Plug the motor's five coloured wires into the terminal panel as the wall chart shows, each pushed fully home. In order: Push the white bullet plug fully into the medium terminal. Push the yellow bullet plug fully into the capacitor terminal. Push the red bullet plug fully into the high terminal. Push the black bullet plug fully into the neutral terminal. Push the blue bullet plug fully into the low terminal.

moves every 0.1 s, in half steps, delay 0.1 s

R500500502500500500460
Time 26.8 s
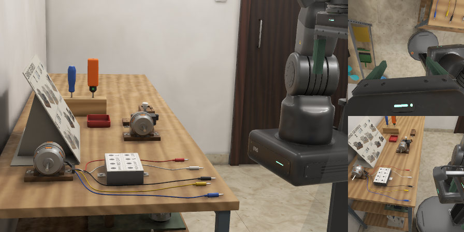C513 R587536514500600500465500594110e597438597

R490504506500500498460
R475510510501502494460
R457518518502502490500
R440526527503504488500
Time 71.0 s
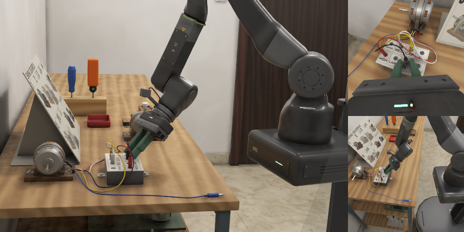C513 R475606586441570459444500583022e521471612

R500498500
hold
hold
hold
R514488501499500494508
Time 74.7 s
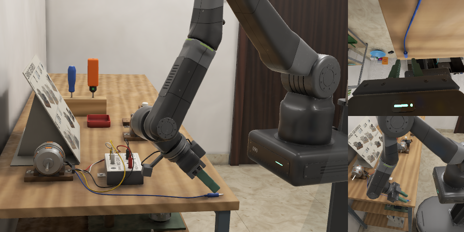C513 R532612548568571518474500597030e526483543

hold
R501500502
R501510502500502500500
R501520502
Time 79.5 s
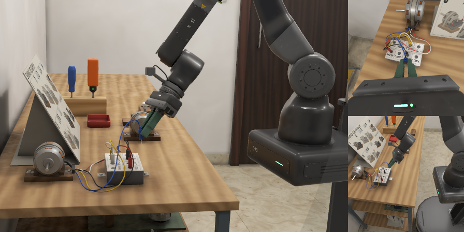C513 R481593592444575465451505587009e536458609

R460528519501498515500
R473530510
R489526502
R499516498
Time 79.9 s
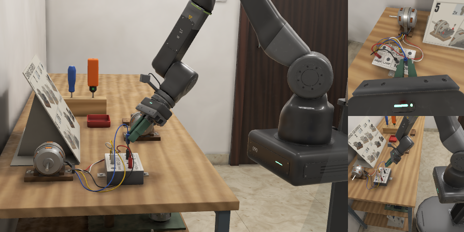C513 R473599595438570464450501587009e528465614

R502508499
hold
hold
hold
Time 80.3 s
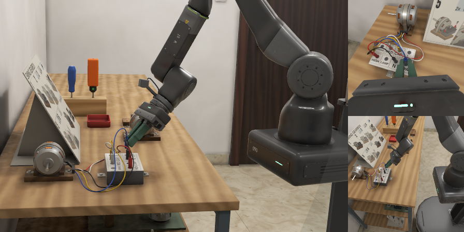C513 R473601595438570464450501587009e527466615

hold
hold
R503498497
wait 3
R502504499
R504508499
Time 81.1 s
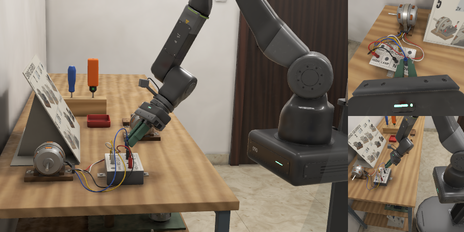C513 R473601595438570464450501587009e526466615

R502510499
R502510499
R502512499
R502516499
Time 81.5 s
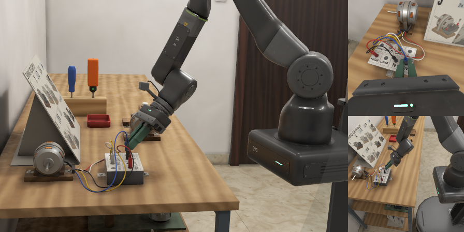C513 R474603595438570464450501587009e524469616

R502520499
R502520499
R502522499
R502518499
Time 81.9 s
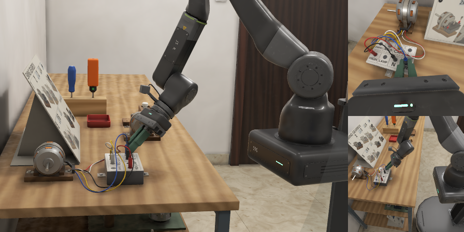C513 R474606595437569464450500587009e522471618

R502510499
R502504499
R502500499503500497500
R502498499
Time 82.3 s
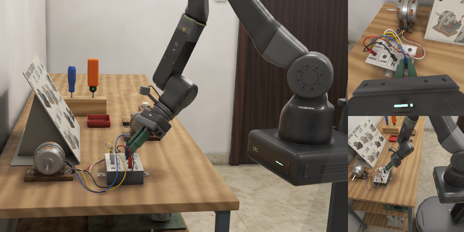C513 R474606595438569464450500587009e522471617

hold
hold
R502498499500500500513
hold
hold
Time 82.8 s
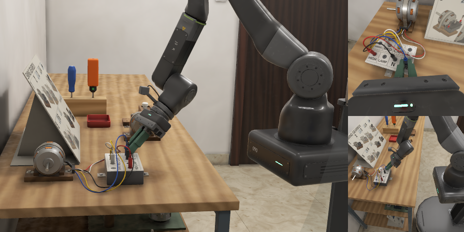C513 R474606595438570464450500587009e523471617

hold
hold
hold
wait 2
R519480509
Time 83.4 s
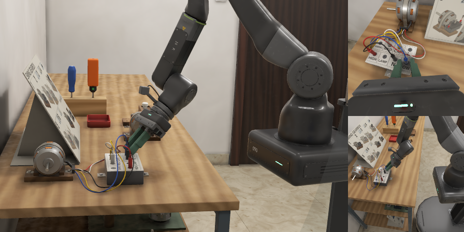C513 R474606595438570464450500587022e523471617

R535462519
R547446526
R555440528500500500540
R557438530500500500540
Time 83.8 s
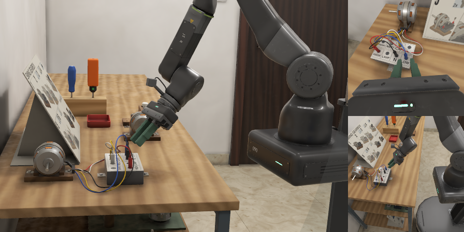C513 R481597599438570464450500587022e535461618

R555440530500500500540
R547446526500500500540
R539458520500500500540
R522476509500500500540
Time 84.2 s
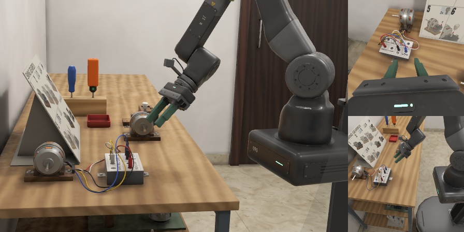C513 R492584606438570464450500587062e551451617

R508492502500500500540
R500500498500500498531
hold
hold
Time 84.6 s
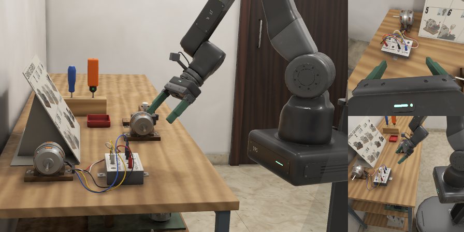C513 R494583606438570464451501587110e552450616

hold
hold
hold
hold
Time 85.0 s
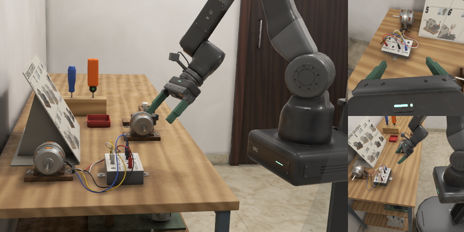C513 R494583606438570464451501587110e552450616

hold
hold
hold
hold
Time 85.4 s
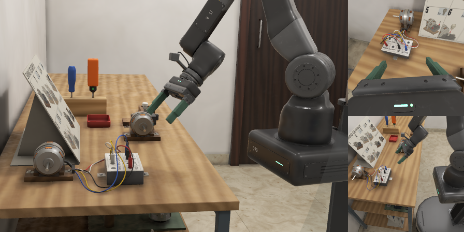C513 R494583606438570464451501587110e552450616

done
